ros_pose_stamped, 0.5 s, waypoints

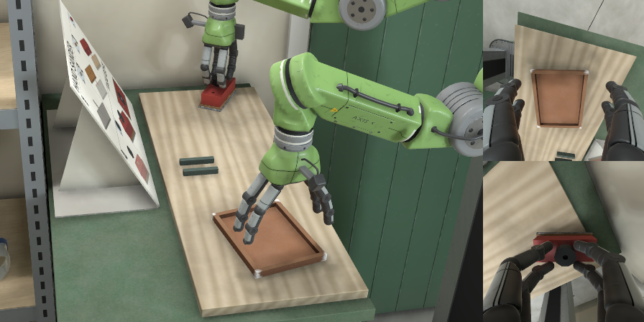R 454 -414 76, 0 -1 -100, -50 -86 1, 31, tips 19 -23 146, 18 24 146, -18 24 146, -18 -24 146. L 478 196 104, 0 0 -100, 98 20 0, 126, tips 18 74 147, 18 -74 147, -18 -74 147, -18 74 147. Base. Camera 849 1221 870, -23 -82 -52, -97 24 6
right_pose: {position: {x: 0.4542, y: -0.4140, z: 0.0757}, orientation: {x: 0.965, y: -0.261, z: 0.000, w: 0.004}}
right_gripper: {position: 0.0309}
right_thumb: {thumb_x: 0.0187, thumb_y: -0.0232, thumb_z: 0.1461}
right_index: {index_x: 0.0184, index_y: 0.0237, index_z: 0.1464}
right_middle: {middle_x: -0.0184, middle_y: 0.0237, middle_z: 0.1464}
right_ring: {ring_x: -0.0184, ring_y: -0.0238, ring_z: 0.1463}
left_pose: {position: {x: 0.4780, y: 0.1961, z: 0.1042}, orientation: {x: -0.631, y: -0.776, z: 0.001, w: 0.001}}
left_gripper: {position: 0.1261}
left_thumb: {thumb_x: 0.0184, thumb_y: 0.0740, thumb_z: 0.1466}
left_index: {index_x: 0.0184, index_y: -0.0740, index_z: 0.1465}
left_middle: {middle_x: -0.0184, middle_y: -0.0741, middle_z: 0.1465}
left_ring: {ring_x: -0.0184, ring_y: 0.0741, ring_z: 0.1465}
base: {forward: 0.0000, left: 0.0000, turn_left: 0.000}

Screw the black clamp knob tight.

right_pose: {position: {x: 0.4540, y: -0.4148, z: 0.0753}, orientation: {x: 1.000, y: -0.012, z: 0.000, w: 0.003}}
right_gripper: {position: 0.0144}
right_thumb: {thumb_x: 0.0187, thumb_y: -0.0164, thumb_z: 0.1461}
right_index: {index_x: 0.0184, index_y: 0.0138, index_z: 0.1465}
right_middle: {middle_x: -0.0184, middle_y: 0.0141, middle_z: 0.1464}
right_ring: {ring_x: -0.0184, ring_y: -0.0159, ring_z: 0.1462}
left_pose: {position: {x: 0.4781, y: 0.1960, z: 0.1042}, orientation: {x: -0.631, y: -0.776, z: 0.001, w: 0.001}}
